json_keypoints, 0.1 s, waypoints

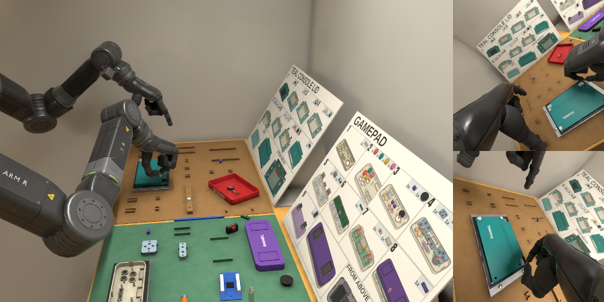R 465 81 38, 0 0 -100, 92 39 0, 0, tips 17 34 107, 19 54 108, 7 45 63, -10 43 56, -22 42 51. L 478 248 130, 0 0 -100, -96 29 0, 72, tips 15 12 123, 16 -106 123, 7 -43 75, -10 -41 66, -21 -38 59. Base. Camera 279 -889 538, 33 85 -41, 93 -36 -1
{"right": {"points": [465.3, 80.9, 157.8, 456.0, 76.9, 37.8, 474.5, 84.6, 37.8], "thumb": [17.2, 34.3, 106.7], "index": [18.9, 53.6, 108.0], "middle": [6.7, 44.8, 62.8], "ring": [-10.4, 42.6, 56.0], "little": [-21.8, 41.6, 51.1]}, "left": {"points": [478.1, 247.8, 249.7, 434.3, 261.5, 129.7, 522.1, 234.4, 129.7], "thumb": [14.7, 12.3, 122.9], "index": [15.6, -105.9, 123.4], "middle": [6.6, -43.3, 74.5], "ring": [-9.6, -40.5, 66.2], "little": [-21.1, -38.5, 59.2]}, "base": [0.0, 0.0, 0.000]}

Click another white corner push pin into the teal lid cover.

{"right": {"points": [463.5, 88.5, 150.3, 454.4, 84.1, 30.3, 472.9, 91.8, 30.2], "thumb": [17.4, 39.8, 103.6], "index": [19.8, 47.7, 104.9], "middle": [6.7, 44.8, 62.7], "ring": [-10.6, 43.0, 55.8], "little": [-21.2, 41.0, 51.1]}, "left": {"points": [478.9, 248.1, 250.2, 435.2, 261.6, 130.1, 522.8, 234.3, 130.2], "thumb": [14.8, 12.4, 123.2], "index": [15.8, -106.4, 123.1], "middle": [6.6, -43.3, 74.6], "ring": [-9.7, -40.5, 65.4], "little": [-20.7, -38.3, 57.7]}, "base": [0.0, -0.1, 0.000]}
